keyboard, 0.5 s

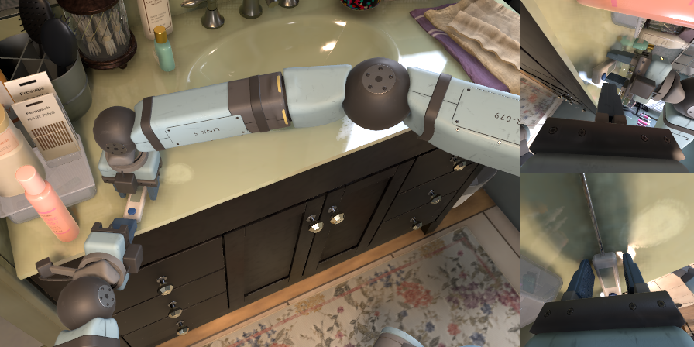R -206 759 456, 0 100 0, 100 0 -7, 47. L -212 725 356, 7 42 90, 3 -91 42, 0. Camera 1709, 3 84 54, 100 -3 0

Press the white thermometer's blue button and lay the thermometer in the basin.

R> x18 L> d2 f5 w37
